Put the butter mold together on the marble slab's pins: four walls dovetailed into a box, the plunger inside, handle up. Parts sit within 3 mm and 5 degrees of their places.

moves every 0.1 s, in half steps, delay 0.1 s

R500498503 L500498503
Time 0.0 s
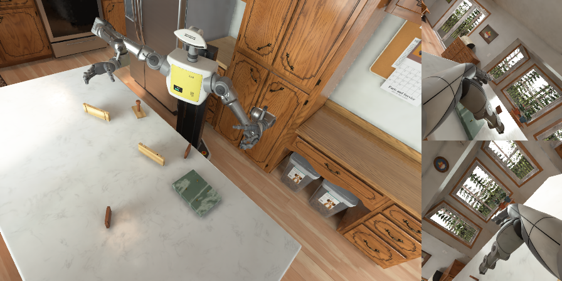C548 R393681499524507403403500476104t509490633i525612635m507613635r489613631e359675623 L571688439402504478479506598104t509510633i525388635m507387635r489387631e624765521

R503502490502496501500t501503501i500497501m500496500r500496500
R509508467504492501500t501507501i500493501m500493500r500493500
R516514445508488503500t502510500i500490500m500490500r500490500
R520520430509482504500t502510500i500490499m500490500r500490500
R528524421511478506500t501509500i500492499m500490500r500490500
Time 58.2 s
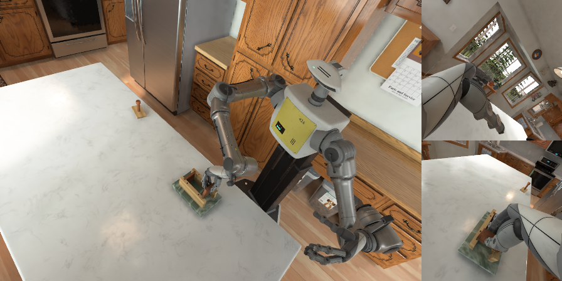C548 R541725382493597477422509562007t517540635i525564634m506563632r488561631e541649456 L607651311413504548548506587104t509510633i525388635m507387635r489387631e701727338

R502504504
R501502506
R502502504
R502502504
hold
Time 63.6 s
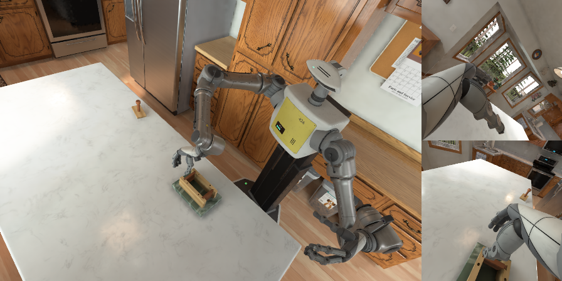C548 R504722405486595472424508565050t513518634i525584635m506584636r488584631e528645484 L607650311413504548548506587104t509510633i525388635m507387635r489387631e701727338

R419494579493504510500
R422492582493504510500
R425492584493504510500
R428494586493504510500
R429496589492504511500
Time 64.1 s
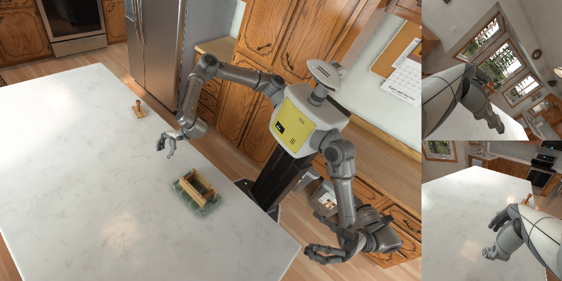C548 R482721426477591466426506567050t513518634i525584635m506584636r488584631e524644506 L606650311413504548549506587104t509510633i525388635m507387635r489387631e701727338

R431496590492504511500
R435498591493504510500
R438498594493504510500
R440496598493504510500
R442498599492504511500
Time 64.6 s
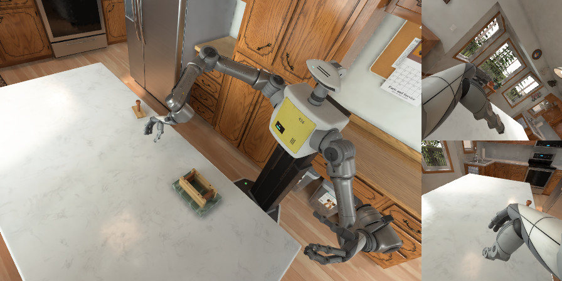C548 R463720449468586461428505569050t513518634i525584635m506584636r488584631e526645527 L606650311413504548548506587104t509510633i525388635m507387635r489387631e701727338

R446498600492504511500
R449500602493504510500
R453498604493504510500
R458500603493504510500
R461500606493504510500e524502555
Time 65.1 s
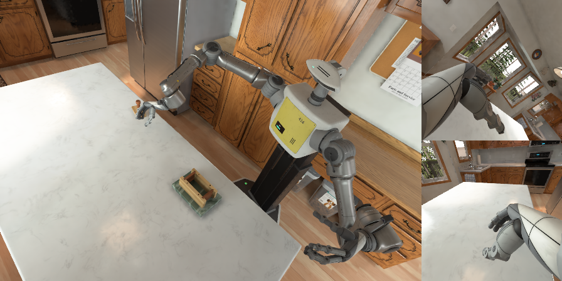C548 R447720479458580456430503571050t513518634i525584635m506584636r488584631e532647550 L606650312413504548549506587104t509510633i525388635m507387635r489387631e701727338

R465502608492504511500e523500549
R469504609492504511500
R473506610493504510500
R475506611493504510500
R481508610493504510500
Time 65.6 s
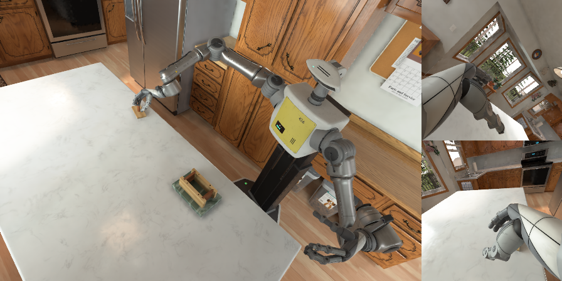C548 R437721507450572452432502573050t513518634i525584635m506584636r488584631e540647564 L606650312413504548549506587104t509510633i525388635m507387635r489387631e701727338

R484510605494504511500
R491514593494504511500
R496518579494504508500
R500526557496502505500
R501530536498502503500
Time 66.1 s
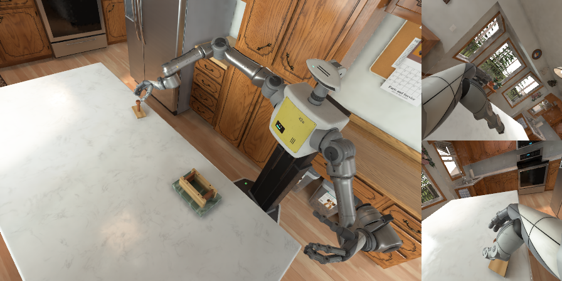C548 R433724530444566450434501575050t513518634i525584635m506584636r488584631e545650572 L606650312413504548549506587104t509510633i525388635m507387635r489387631e701727338

R502520517
R502504504500502503500
R503496500
hold
R503500500t500502500i500498500m500498500r500499500
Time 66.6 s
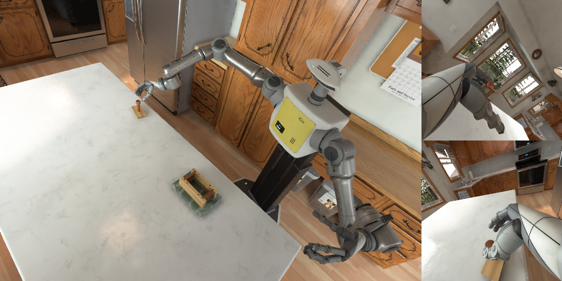C548 R433729535442564450435500576050t513518634i525584635m506584636r488584631e545652573 L606650312413504548549506587104t509510633i525388635m507387635r489387631e701727338

R498512493t500503500m500499500r500498500
R493524490t501508499i500496500m500498499
R494534491t500501500i500499500m500499500e481520479
R498536496500500500500t500498500
R501528496
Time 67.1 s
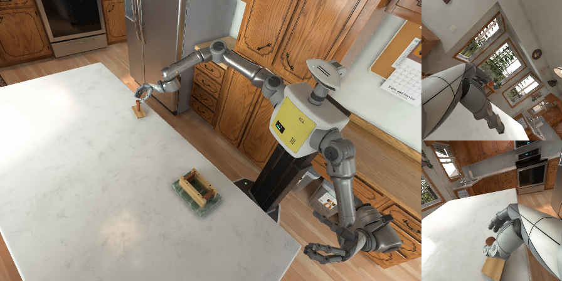C548 R432734534442564450435500576042t514523634i525580635m506582635r488582631e543655571 L606650312413504548548506587104t509510633i525388635m507387635r489387631e701727338

R503518500
R503508500
hold
hold
hold
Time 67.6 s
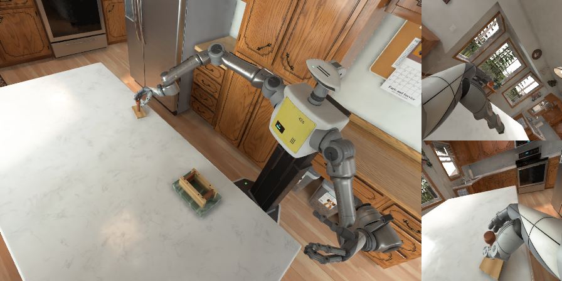C548 R431739533442564450435500576045t514520634i525581635m506582635r488582631e542658569 L606650312413504548548506587104t509510633i525388635m507387635r489387631e701727338

hold
hold
R504496498
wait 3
Rt501509501i502496501m501496501r500497501
Ri501492499m500493498r499493499
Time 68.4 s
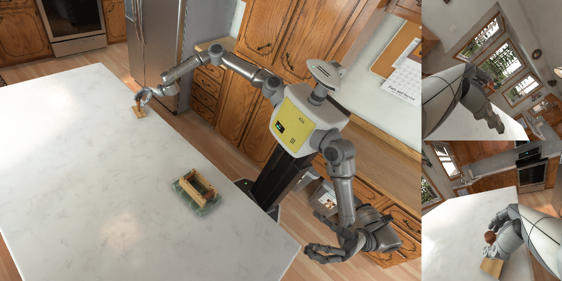C548 R432738533442564450435500576045t514520634i525581635m506582635r488582631e542658569 L606650312413504548548506587104t509510633i525388635m507387635r489387631e701727338

Rt502509500i501492499m500493498r498493499
Rt502509500i500492499m500493498r498493498
Ri500493498m500493498r499493498
Rt501507499i500493498m500493498r499493498
Rt502509498i500493498m500493497r500493498
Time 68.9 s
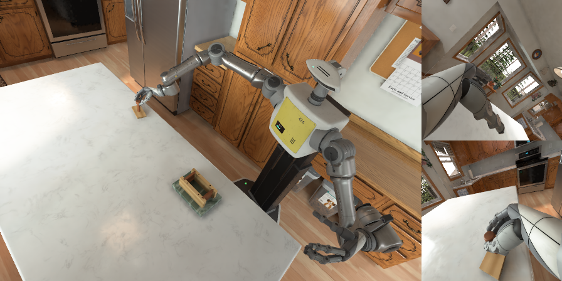C548 R432738533442564450435500576025t515531635i527571635m507572634r486572629e542658569 L606650312413504548548506587104t509510633i525388635m507387635r489387631e701727338

Rt502511498i499493498m499493497r500493497
Rt502514497i499493498r501493497
Rr501493497
Rm500494498r501494497
Rt503514497r501494497
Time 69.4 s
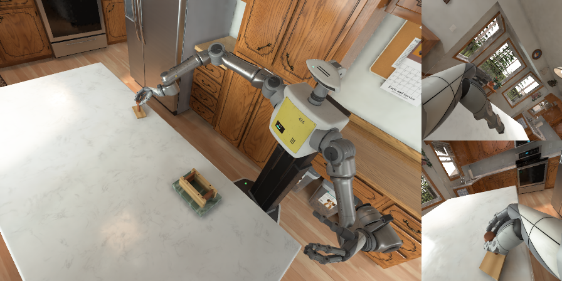C548 R432738533442564450435500576023t515531635i527570634m506571633r487560625e542658569 L606650312413504548548506587104t509510633i525388635m507387635r489387631e701727338

hold
R503492500
R503482500
R502466501
R503454502
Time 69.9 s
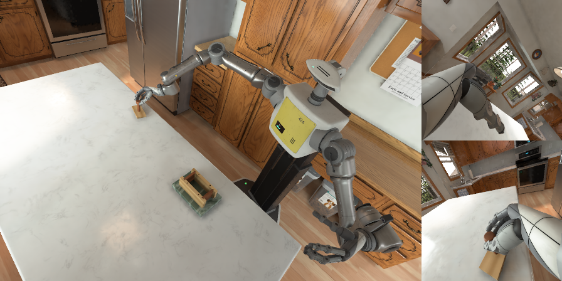C548 R432737533442564450435500576023t515531636i528570634m506571633r488554622e542657570 L606650312413504548548506587104t509510633i525388635m507387635r489387631e701727338

R504448501
R503450500
R501466498
hold
hold
